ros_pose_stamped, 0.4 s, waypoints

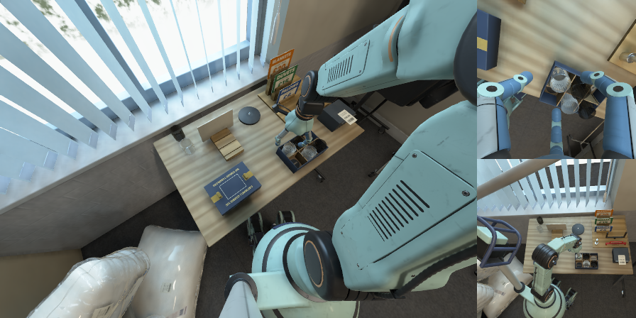R 360 -19 153, 4 2 -100, 41 -91 -1, 85, tips 0 -50 147, 44 25 147, -44 25 147. Base. Camera 35 205 691, 42 -3 -91, -7 -100 0
pose: {position: {x: 0.3595, y: -0.0187, z: 0.1525}, orientation: {x: -0.978, y: -0.209, z: -0.021, w: 0.007}}
gripper: {position: 0.0849}
thumb: {thumb_x: 0.0000, thumb_y: -0.0504, thumb_z: 0.1465}
index: {index_x: 0.0437, index_y: 0.0253, index_z: 0.1467}
middle: {middle_x: -0.0437, middle_y: 0.0251, middle_z: 0.1468}
base: {forward: 0.0000, left: 0.0000, turn_left: 0.000}

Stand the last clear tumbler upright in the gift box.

pose: {position: {x: 0.3726, y: 0.0809, z: 0.1709}, orientation: {x: -0.904, y: -0.414, z: -0.105, w: 0.000}}
gripper: {position: 0.0853}
thumb: {thumb_x: 0.0000, thumb_y: -0.0511, thumb_z: 0.1464}
index: {index_x: 0.0441, index_y: 0.0254, index_z: 0.1468}
middle: {middle_x: -0.0439, middle_y: 0.0252, middle_z: 0.1468}
